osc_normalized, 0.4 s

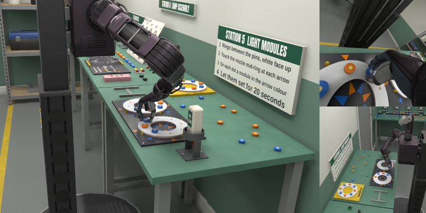R 212 -169 810, 0 0 -100, -64 76 0, 21, tips 13 23 104, 21 56 105, 5 56 105, -8 35 47, -18 35 43. Base. Camera -170 -1339 1303, 33 88 -34, 94 -34 4

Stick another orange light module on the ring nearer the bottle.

[0.008, -0.003, 0.037, 0.000, 0.000, 0.000, -0.06, 0.000, -0.066, 0.000, -0.005, 0.054, 0.000, 0.000, 0.054, 0.000, 0.001, -0.005, 0.041, -0.002, -0.013, 0.033, 0.000, 0.000, 0.000]
